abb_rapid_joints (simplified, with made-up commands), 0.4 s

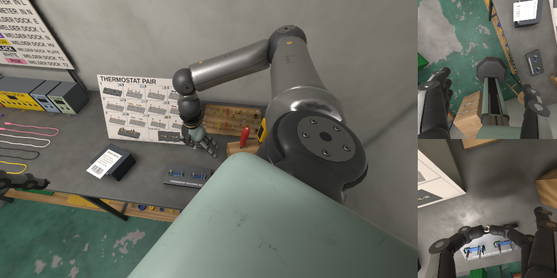R joints 95 69 -111 121 -76 -7 -59, 400 -353 81, -2 -2 -100, -94 -35 2, 7, tips 0 -14 129, 23 87 140, 0 10 130, -23 94 137. L joints 147 28 -111 120 -71 47 -89, 398 102 403, 0 0 -100, 0 -100 0, 126, tips 0 76 145, 23 -74 147, 0 -74 147, -23 -74 147. Torso joints 773. Base. Head -52 52. Camera 100 -61 672, 38 -48 -79, -79 -62 0
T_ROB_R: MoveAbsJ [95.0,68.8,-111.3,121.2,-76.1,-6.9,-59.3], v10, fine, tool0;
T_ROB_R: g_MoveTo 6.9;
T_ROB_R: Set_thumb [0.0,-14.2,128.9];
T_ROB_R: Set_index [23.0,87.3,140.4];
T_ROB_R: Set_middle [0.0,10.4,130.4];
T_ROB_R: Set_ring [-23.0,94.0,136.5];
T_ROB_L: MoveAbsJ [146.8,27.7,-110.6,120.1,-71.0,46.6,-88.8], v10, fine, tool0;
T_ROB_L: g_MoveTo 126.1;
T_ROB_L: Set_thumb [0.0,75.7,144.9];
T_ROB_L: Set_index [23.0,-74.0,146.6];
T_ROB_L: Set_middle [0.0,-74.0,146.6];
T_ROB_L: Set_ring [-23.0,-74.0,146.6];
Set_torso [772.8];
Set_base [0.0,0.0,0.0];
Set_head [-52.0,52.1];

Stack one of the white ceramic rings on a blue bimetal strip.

T_ROB_R: MoveAbsJ [96.5,59.3,-113.5,124.3,-74.6,-7.7,-90.0], v200, fine, tool0;
T_ROB_R: g_MoveTo 0.0;
T_ROB_R: Set_thumb [0.0,-11.9,127.3];
T_ROB_R: Set_index [23.0,87.7,139.7];
T_ROB_R: Set_middle [0.0,6.3,128.0];
T_ROB_R: Set_ring [-23.0,94.2,136.6];
T_ROB_L: MoveAbsJ [146.9,27.6,-110.6,120.0,-71.1,46.8,-88.9], v10, fine, tool0;
Set_torso [771.5];
Set_base [0.1,0.2,0.0];
